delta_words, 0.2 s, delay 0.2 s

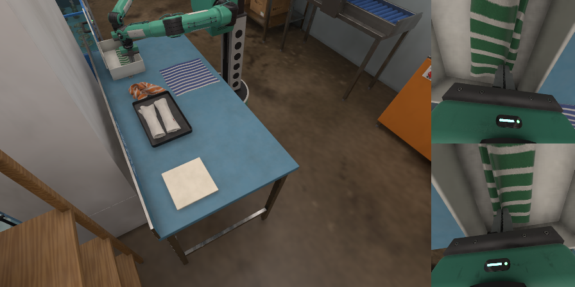R -678 932 1574, -4 100 -2, -87 -5 -49, 2. L -572 929 1380, -5 100 -1, 88 5 47, 2. Base. Camera 967, -1 80 60, 100 1 0

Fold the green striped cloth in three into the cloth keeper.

R right 2 near 3 open 3 L right 3 near 2 tipright 1 close 2 B500500500
